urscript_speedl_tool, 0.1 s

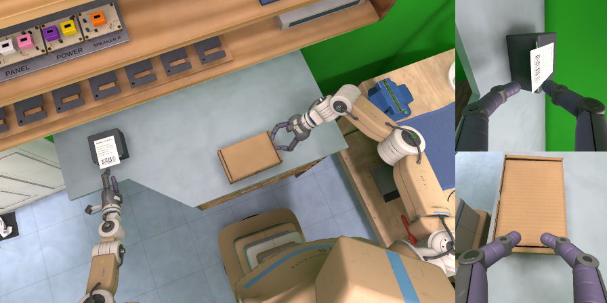R 189 1084 311, -59 77 -25, -39 0 92, 24, tips 0 -21 146, 0 19 146. L -418 1109 188, -27 48 84, -15 -88 45, 26, tips 0 22 146, 0 -21 147. Base. Camera 2087, 1 97 25, 100 -1 0

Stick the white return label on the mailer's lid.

speedl(in_tool([0.000, 0.000, 0.000, 0.00, 0.00, 0.00]), a=5) # right
rq_move(206) # right
set_thumb([0.000, 0.000, 0.000]) # right
set_index([0.000, 0.000, 0.000]) # right
speedl(in_tool([0.006, -0.012, 0.076, -0.19, 0.01, 0.02]), a=5) # left
rq_move(202) # left
set_thumb([0.000, 0.000, 0.000]) # left
set_index([0.000, 0.000, 0.000]) # left
set_base([0.000, 0.000, 0.00])
